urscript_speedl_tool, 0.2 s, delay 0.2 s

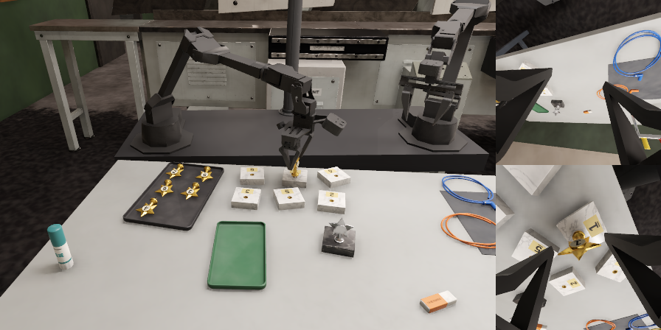R 125 456 839, -1 100 0, 44 1 90, 66. L 461 366 907, -22 93 -30, 82 0 -57, 66. Camera 526, 0 49 87, 100 0 0

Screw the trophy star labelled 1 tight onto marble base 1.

speedl(in_tool([0.000, 0.000, 0.000, 0.00, 0.00, 0.00]), a=5) # right
rq_move(105) # right
speedl(in_tool([0.000, 0.000, 0.000, 0.00, 0.00, 0.00]), a=5) # left
rq_move(0) # left
